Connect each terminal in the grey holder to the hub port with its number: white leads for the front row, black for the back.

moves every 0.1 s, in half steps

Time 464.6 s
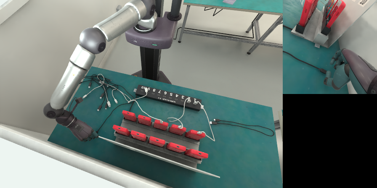C563 R422679283508600496580491441012t517528607i517566607m506544574r490540566l479539559e445588357

R500498503
hold
hold
R504480528500510500500e501442513
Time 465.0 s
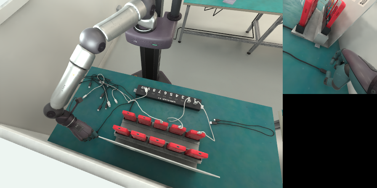C563 R422679283508600496580491441012t517528607i517566607m506544574r490540566l479539559e445588357

R511462553500522500500t500503500i500497501e501390526
R515448581500534500500t500501499i500498499
R519448596500544500500t501505498i501494498m500500498r500500498l500500498
R518456607500548500500t500500499i500499500m500500501r500501500l500500501
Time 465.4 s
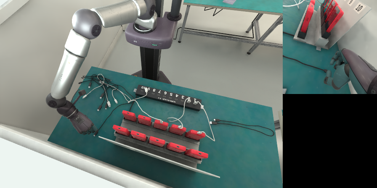C563 R424673292507600494571491430008t517530606i518563607m506544573r490540566l479539559e445570362

R516464613503552500500t500502499i500496499m500500499r500500499l500500499
R516470621503552500500t500498501i500500501m500500501r500500501l500500501
R516474623503552500500t500503500i500496499m500500499r500500499l500500499e505398578
R516480626502552501500t500500501i500500501m500500501r500500501l500500501e501410580
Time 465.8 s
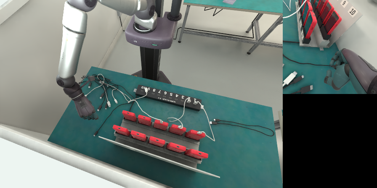C563 R426668309506600493549491413006t518531606i518561607m506543573r490540565l478539559e447551372

R515484628500552500500t500504499i500496499m500500499r500500499l501500499
R514488629500552500500t500500501i500502501m500500501r500500501l501500501
R512492628501552498500
R514496627503552500500
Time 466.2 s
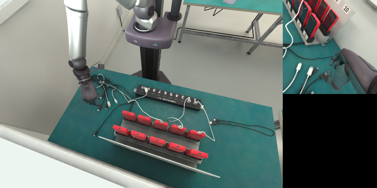C563 R428666328503600491524491403004t518533606i518561608m506543574r490540566l479539559e447540384

R513500624503552500500t500499500
R512506623503552500500
R511512620502552501500
R509518613500552500500
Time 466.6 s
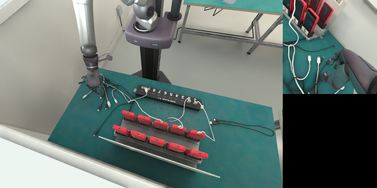C563 R429667346502600492497492400005t518532606i518562608m506543574r490540566l479539559e447534393

R509524606500552500500
R507538595500548500500
R505552581502542501500
R503548557502530501500
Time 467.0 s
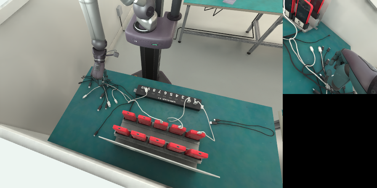C563 R431672361500600491471491405005t518532606i518562608m506543574r490540566l479539559e445536393

R502532534
hold
hold
hold
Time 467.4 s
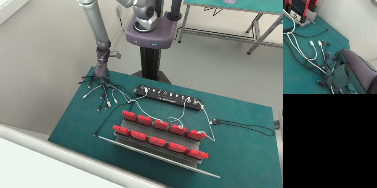C563 R431676365499600492464492407005t518532606i518562608m506543574r490540566l479539559e442539391

hold
hold
hold
hold
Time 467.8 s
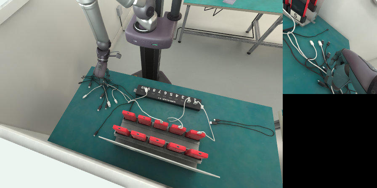C563 R431676365499600492464492407005t518532606i518562608m506543574r490540566l479539559e442539391

R501498498
hold
hold
R502500501
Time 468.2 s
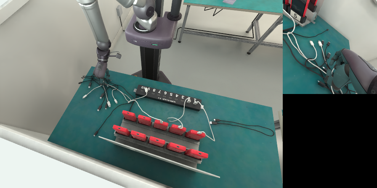C563 R431676364499600492464492407005t518532606i518562608m506543574r490540566l479539559e442539391

hold
hold
hold
R511518496500504500500
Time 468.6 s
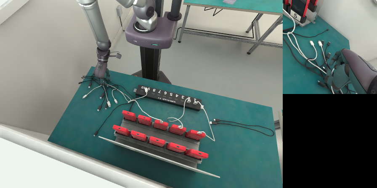C563 R431676364499600492464492407005t518532606i518562608m506543574r490540566l479539559e442540390

R520536490498508499500
R527552487498510499500
R526558489499510502500
R520552493
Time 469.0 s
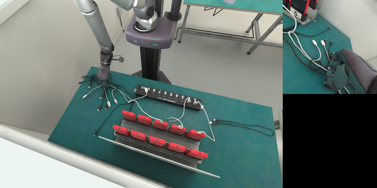C563 R434682363499600491460492409005t518532606i518562608m506543574r490540566l479539559e440546385

R514544495
R507528498
hold
hold
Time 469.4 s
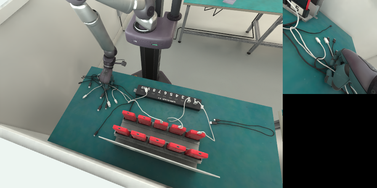C563 R435688362498600491459491409005t517532606i518562608m506543574r490540566l479539559e438553380

Rt500505500i500495500
hold
Ri500495500
Ri501495500
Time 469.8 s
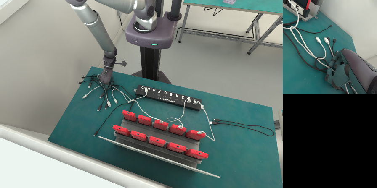C563 R435688362498600491459491409000t518537606i518557608m506543574r490540566l479539559e437553380

Ri501495500
Rt500501500i501494499
Rt500502500i501494499
Rt500504500i501494498
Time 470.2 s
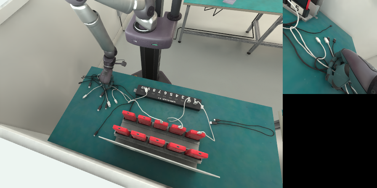C563 R435688362498600491459491409000t518537607i519553609m506543574r490540566l479539559e438553380

Rt500505500i501495498
Rt500501499i500498499
Rt500504497i500494496m500500499r500500499l500500499
Rt500508495i501491494m500500497r500500497l500500497
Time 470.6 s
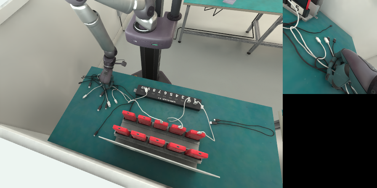C563 R435688362498600491459491409000t518538607i519552609m506543574r490540566l479539559e438553380

Rt501511494i502489493
Rt501511494m500500497r500500497l501500497
Rm500500497r500500497
Ri501490493m500500497r500500497l500500498
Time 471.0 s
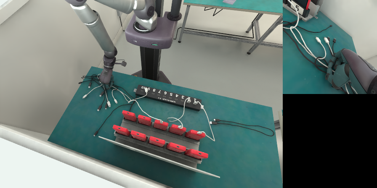C563 R435688362498600491459491409000t518539607i520551608m506543570r490540562l479539556e438553380

Rm500500497r500500497l500500498
Rm500500497r500500497l500500498
Rm500500497l500501498
R502498501500500497500m500500497r500501498l500501498
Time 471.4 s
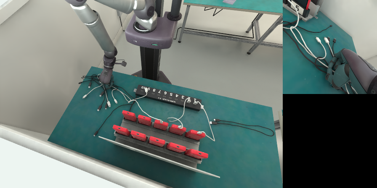C563 R435688362498600491459491409000t518538607i519551608m507544566r490540559l479540553e438553380

R507492498493500485500
R512484494487498473500m500501498r500501498l500501499
R519478491483496463500r499501499l500501499
R520474490482494457500m500501499r499501499
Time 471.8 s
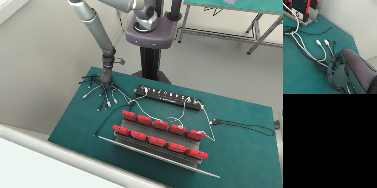C563 R437686361508599487459491409000t518539607i519551608m507544563r490541557l478541551e434551386

R520476490480492456500r499501499
R519476491482492454500r500502499
R518476493480492456500
R516476495482492454500
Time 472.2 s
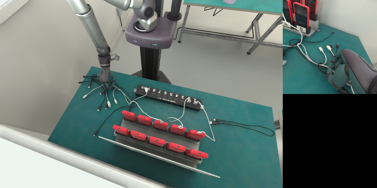C563 R441683359531593478460492409000t518539607i519551608m507545563r490543556l478542551e428551397

R516476495482492454500
R518478493482492457500
R515484496487494468500
hold
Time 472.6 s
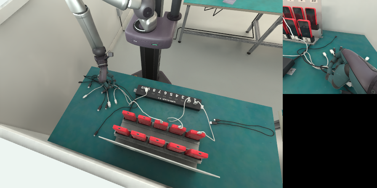C563 R444679357551581472462492408000t518539607i519551608m507545563r490543556l478542551e424554403

R506496502497498490500
R504498501
hold
hold
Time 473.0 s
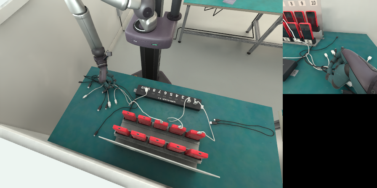C563 R444679357555578471462492408000t518539607i519551608m507545563r490543556l478542551e424555403

hold
hold
hold
hold
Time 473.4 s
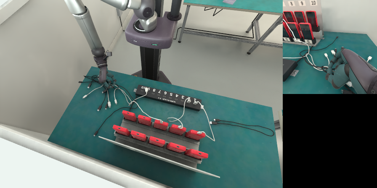C563 R444679357555578471462492408000t518539607i519551608m507545563r490543556l478542551e424555403

hold
R507486500498500499500
R514472501498500496500
R520460500498498493500
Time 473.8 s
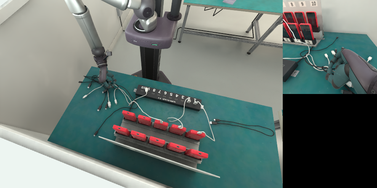C563 R445677357555578471462492408000t518539607i519551608m507545563r490543556l478542551e424554403

R524456498496498492500
R524456498496498492500
R524458498496500492500
R518468499
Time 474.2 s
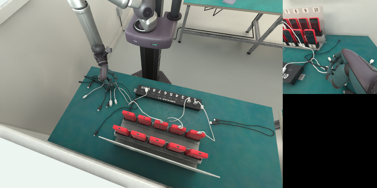C563 R448671356559575470463492408000t518539607i519551608m507545563r490543556l478542551e427549404

R510480500498500496500
hold
hold
hold
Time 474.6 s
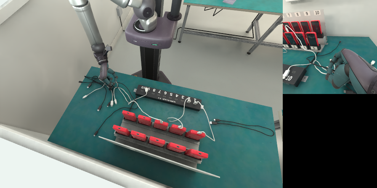C563 R450668356560574469463492408000t518539607i519551608m507545563r490543556l478542551e428547404

hold
hold
hold
hold
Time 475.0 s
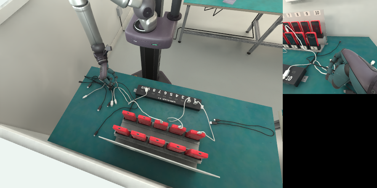C563 R450668356560574469463492408000t518539607i519551608m507545563r490543556l478542551e428548404

hold
hold
R506486505
R508472509
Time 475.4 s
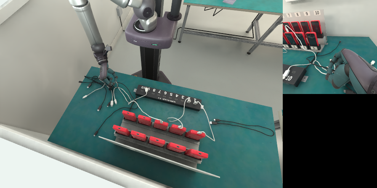C563 R450668356560574469463492408000t518539607i519551608m507545563r490543556l478542551e428547405

R511460513
R512454514
R514454515
R512456514
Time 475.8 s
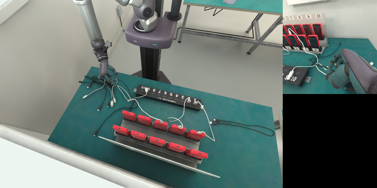C563 R451662358560574469462492408000t518539607i519551608m507545563r490543556l478542551e433541406

R510466510
hold
hold
hold
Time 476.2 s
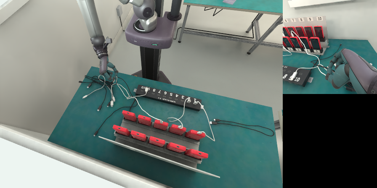C563 R452658359560574469462492408000t518539607i519551608m507545563r490543556l478542551e436537407

hold
hold
hold
hold
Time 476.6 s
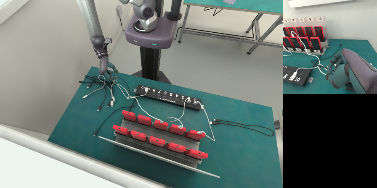C563 R452658359560574469462492408000t518539607i519551608m507545563r490543556l478542551e436537407

hold
hold
hold
hold
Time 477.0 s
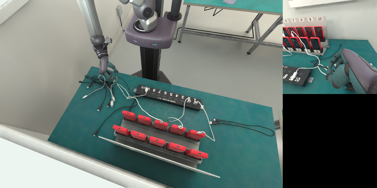C563 R452658359560574469463492408000t518539607i519551608m507545563r490543556l478542551e436537407

R500500490502486507500
R498500479503474512500
R497500468505462516500
R496500465504456518500
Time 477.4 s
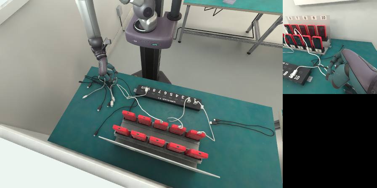C563 R452658357559577476472492404000t518539607i519551608m507545563r490543556l478542551e438537405

R496500465503454520500
R496500465503454520500e518498466
R497502463500454520500
R497502463500454520500
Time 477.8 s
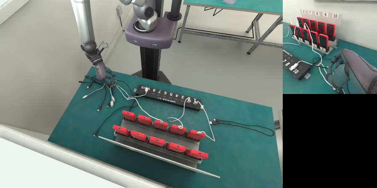C563 R451659352555583491497492400000t518539607i519551608m507545563r490543556l478542551e440536399

R499506464497454520500
R499506464497454520500
R499508467496454519500
R501510468495456521500
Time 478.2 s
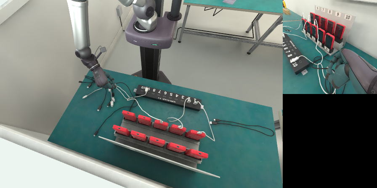C563 R450660347547588503522492403000t518539607i519551608m507545563r490543556l478542551e442537393

R503512470493456520500
R503514470492456521500
R503514472490456520500
R503516472489454519500
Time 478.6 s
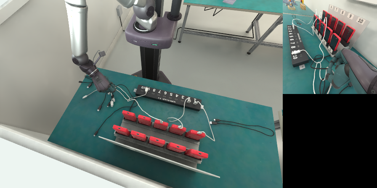C563 R450662342536593509544492411000t518539607i519550608m507545563r490543556l478542551e444539388

R505518474487454518500e500520473
R505520474487454518500e499522474
R503522475485456517500
R504522478485456517500
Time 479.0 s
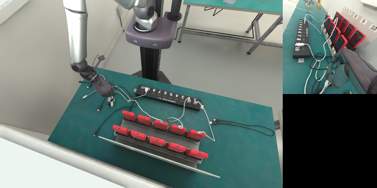C563 R450666338525596510565491425000t518539607i519550608m507545563r490543556l478542551e444542384

R504524478484456515500
R504526481485456514500
R503530480483458513500
R503536480484462511500
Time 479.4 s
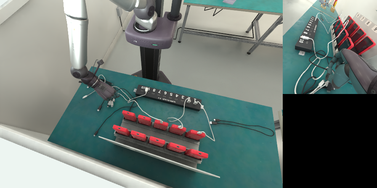C563 R450670334515599507581491442000t518539607i519550608m507545563r490543556l478542551e444546380

R502550477483470510500
R502564477484478508500e475552477
R501574478485486507500e468560479
R501576481488490506500e469562482
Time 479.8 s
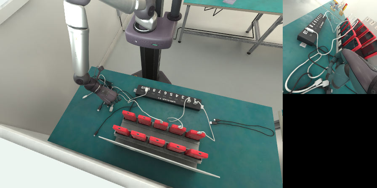C563 R450678331510599501589491455000t518539607i519550608m507545563r490543556l478542551e441553376

R499558487491494506500
hold
R501514498
hold
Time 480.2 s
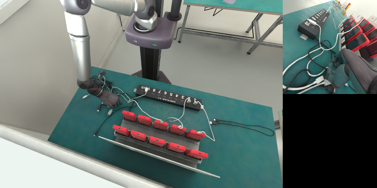C563 R450686329508600497590492458000t518539607i519550608m507545563r490543556l478542551e438559374

hold
hold
hold
hold
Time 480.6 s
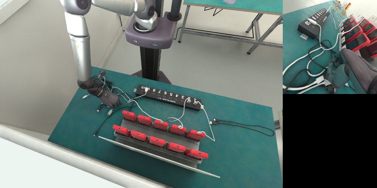C563 R450686329508600497590492458000t518539607i519550608m507545563r490543556l478542551e438559374

Ri502491494
Rt500502499i500500498m500500502r500499502l500499501
Rt498487505i497517504m500500505r500499504l500499503
Rt496476505i496529505m500498508r500497507l501498507
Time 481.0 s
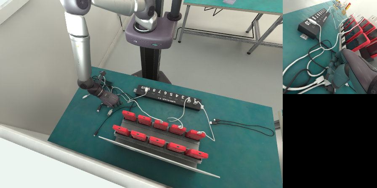C563 R450686329508600497590492458000t518537608i519555609m507545565r490542558l478541552e438559374

Rt496475504i496526504m500499508r500498507
Rt498481501i498516501m500500506r500499505
Rt500487499l500500502
Rt501490499r500500502l500500502
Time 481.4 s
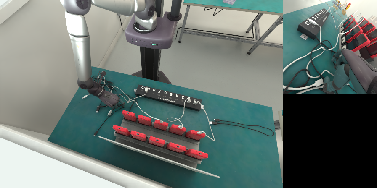C563 R450686329508600497590492458036t514511611i515581613m507544573r490540565l479539558e438559374

R500498503t500493499
R500486503t500497500
R499468502
R499446502t501501501
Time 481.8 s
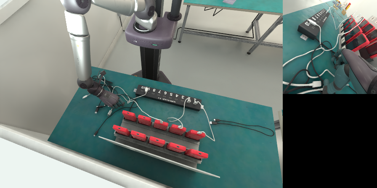C563 R450684329508600497590492458042t514506611i515582613m507544574r490540566l479539560e439558375

R500428500t501503501
R502416501t500505501
R503414500
R502434501t500503500e520458520
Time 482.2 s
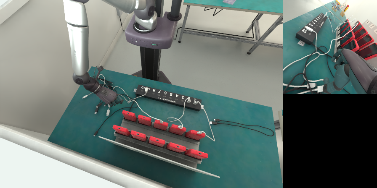C563 R450673329508600497590492458037t515511612i515582613m507544574r490540566l479539560e443549377

hold
hold
hold
hold
